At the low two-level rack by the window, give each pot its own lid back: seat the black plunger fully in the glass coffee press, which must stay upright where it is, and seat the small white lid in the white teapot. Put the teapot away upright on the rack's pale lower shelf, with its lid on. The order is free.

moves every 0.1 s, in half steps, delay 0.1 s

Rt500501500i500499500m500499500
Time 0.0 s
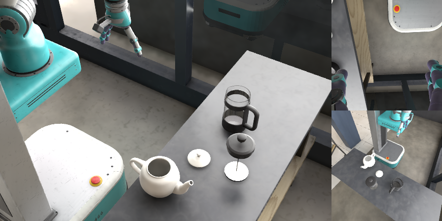C545 R467680498500600500416500555106t500437622i510562623m490562623e417581498

R506502497500510500500t500509500i500491500m500491500
R513504490500524500500t500512500i500488500m500488500
R525506483500542497500t500511500i500489500m500489500
R533508477501558496500t500508499i500490499m500490499
R540510472501568496500t500507499i500490499m500490499
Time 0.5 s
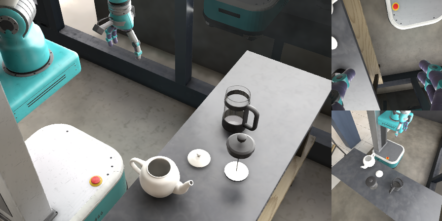C545 R471681495501600500429501571087t500449623i510550624m490550624e419582497

R540512470500572494500t500506500i500489500m500489500
R540512470500572494500t500506500i500488500m500488500
R542510471501572493500t500507500i500488500m500488500
R543510469504574493500t500508500i500488500m500488500
R543510469504574493500t500508500i500490500m500490500
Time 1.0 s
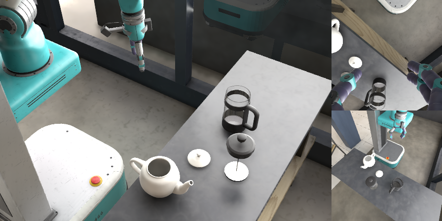C545 R482684488505600499485501599061t500458622i510534623m490534623e427585494

R543512469504574493500t500508500i500495500m500495500
R543512469503572491500t500508500i500496500m500496500
R542512468504572490500t500510500
R542512468505572491500t500507499i500492499m500492499
R545512468507572490500t500503500i500499500m500499500
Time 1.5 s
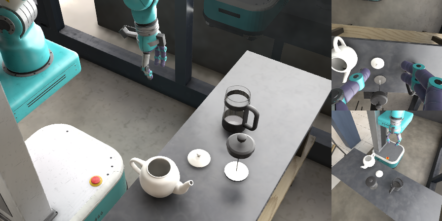C545 R493687480511599498548496588041t500471622i510526623m490526623e435589491

R545510468507572490500t500507499i500495499m500495499
R545510468508572489500t500501500i500503500m500503500
R545512468508572489500
R545512468510572487500
R543512469510572487500
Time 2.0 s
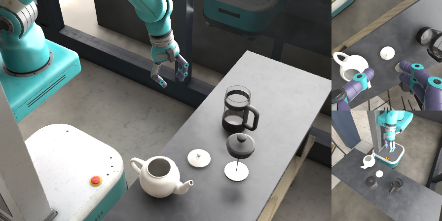C545 R504690471518598496590485541035t500474622i510524623m490524623e442595487

R543512469511572486500
R545512468512570487500
R545512468514570486500
R545512468515570484500
R545512468515570484500
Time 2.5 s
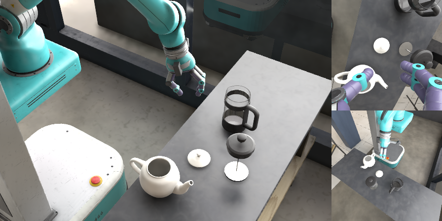C545 R516693463525596493594474479037t500474622i510525623m490525623e448601483

R546512467517570483500
R545512468517570483500
R545512468518570481500
R545512468519568480500
R546512467521568478500
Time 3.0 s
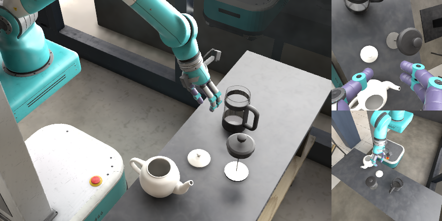C545 R527696455534593489559470425037t500474622i510525623m490525623e454609479

R545512468521568478500
R546512469522566477500
R543512469524562478500
R540512470522558480500
R532510475517546483500
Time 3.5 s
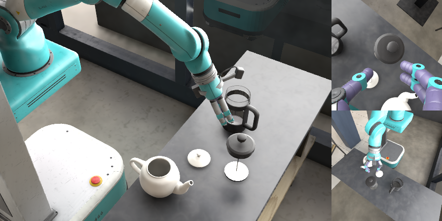C545 R539699446543589485503482402037t500474622i510525623m490525623e459618475

R522506485512530487500
R511500494507516493500
R504500499
hold
R500500500
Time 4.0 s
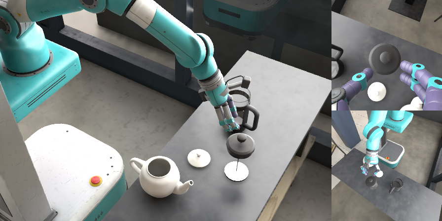C545 R543700444546587483483490402037t500474622i510525623m490525623e461623474

hold
R506514497
R515536495
R521552495
R524554495
R521546495
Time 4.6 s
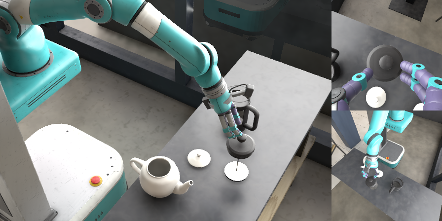C545 R546708443546587483483490402037t500474622i510525623m490525623e463629473

R517536497
R510522498
R504510499
hold
hold
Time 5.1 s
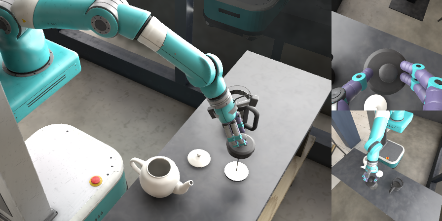C545 R549714442546587483483490402037t500474622i510525623m490525623e466639473

Rt500504500i500496500m500496500
hold
Rt500504500i500496500m500496500
Rt500504500i500496500m500496500
Rt500504500i500496500m500496500
Rt500504500i500496500m500496500
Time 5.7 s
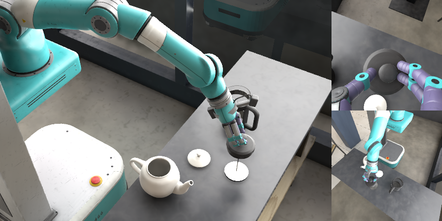C545 R549714442546587483483490402027t500479622i510520623m490520623e466639473

Rt500504500i500496500m500496500
Rt500504500i500496500m500496500
Rt500504500i500496500m500496500
Rt500499500i500501500m500496500
Rt500503499i500497499m500498499
Rt500509497i500493498m500495498
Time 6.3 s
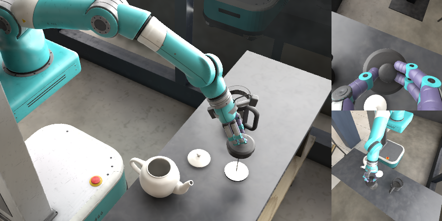C545 R549714442546587483483490402020t500482622i510517623m490516623e466639473

Rt500513495i500491497m500493497
Rt500510496i500494498m500495498
Ri500493498m500493498
Rt500509497i500492498
hold
Rt500510497
Rt500510496
R500484500t500511496m500492497
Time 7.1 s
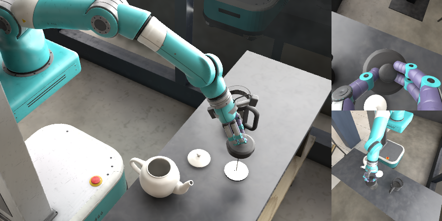C545 R549714442546587483483490402017t500484622i510516623m490515623e466639473

R500458500i500491497
R500426500
R500406500
R500394506500498500500t500513495i500490496m500491497
R500392511
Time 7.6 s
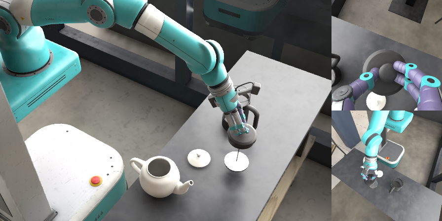C545 R549701442547587483483490402017t500484622i510516623m490515623e464631473

R502400530500494500500m500490497
R504412551500490500500
R503434561500490500500
R502456555500490500500
R502478535
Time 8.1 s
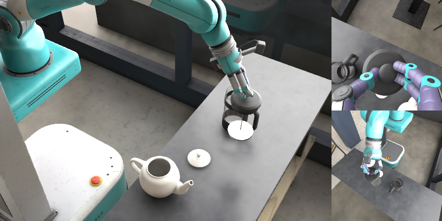C545 R550678451548587485488490401016t500485622i510516623m490515623e460619478

R502492516
hold
hold
R502500527499492499500
R504498554499484499500
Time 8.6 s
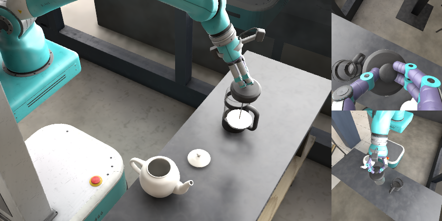C545 R550675456548587487491490401016t500485622i510515622m490515623e460617481

R504496579496478499500
R505496590496474499500
R503496598494472497500
R505498593496472496500
R504500579497480497500
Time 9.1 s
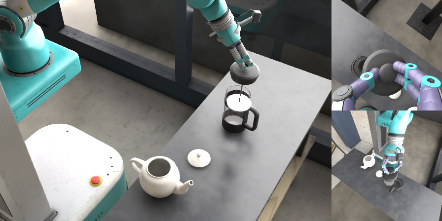C545 R551674475551585493510486401016t500485622i510515622m490515623e459612489

R504504562500490500500
R501512540
R500520520
R500516506
R500508503
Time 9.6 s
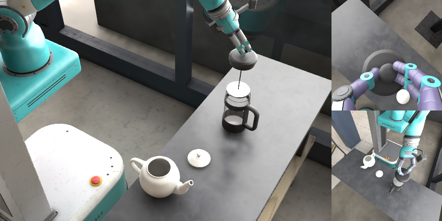C545 R552677489553585497519485403016t500485622i510515622m490515623e459611494

hold
hold
R501502499
R503506497
R501514499
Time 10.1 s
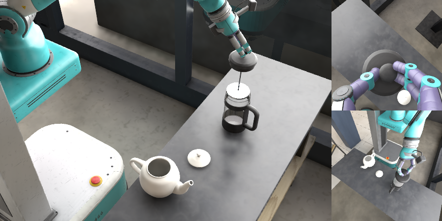C545 R552678489553585497519485403016t500485622i510515622m490515623e459612494

R500522500
R500532500
R500544500
R500564500
R500580500
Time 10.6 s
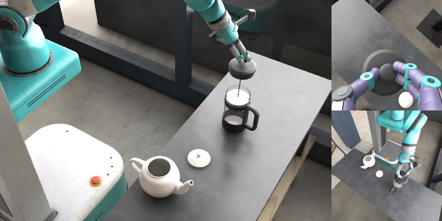C545 R552686489553585497519485403016t500485622i510515622m490515623e461614494

R500586500i500492498m500489496
R500582500
R499564501
R500544500
R500532500
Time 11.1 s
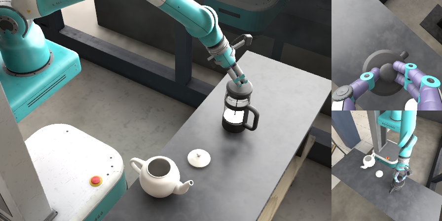C545 R553706489552585497519485403016t500485622i510515623m490515623e466624494

R500526500t500509497i500493498m500492497
R500516500t500503499i500498499m500497499
Rt500499500i500501500m500501500
Rt500498500i500502500m500502500
Rt500497500i500503500m500503500
Rt500496500i500505500m500504500
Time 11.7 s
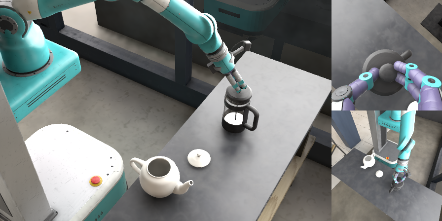C545 R553710489553585497519485403020t500483622i510517623m490517623e467627494

Rt500493500i500507500m500506500
Rt500495500i500505500
hold
hold
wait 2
R492470500t500498500i500501500m500501500
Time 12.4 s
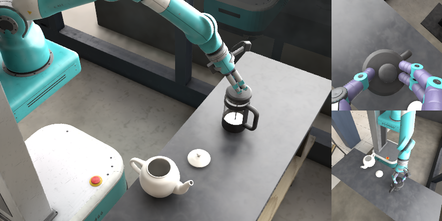C545 R553710489553585497519485403033t500476622i510524623m490523623e467627494

R480440498t500503500i500497500m500497500
R460424481499502501500i500498500
R446430461500508503500t500503500i500497500
R432444440500512506500t500504499i500497499m500497499
R425460428500516506500t500509497i500493498m500493498
